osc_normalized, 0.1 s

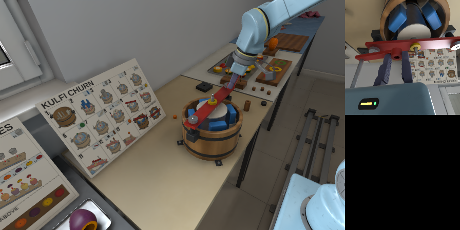R 445 -146 250, 25 5 -97, -19 98 0, 24. Base. Camera 243 393 564, 52 -59 -62, -78 -62 -6

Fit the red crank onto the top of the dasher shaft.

[0.064, 0.088, 0.028, 0.000, 0.001, -0.084, 1.00, 0.000, 0.000, 0.000]
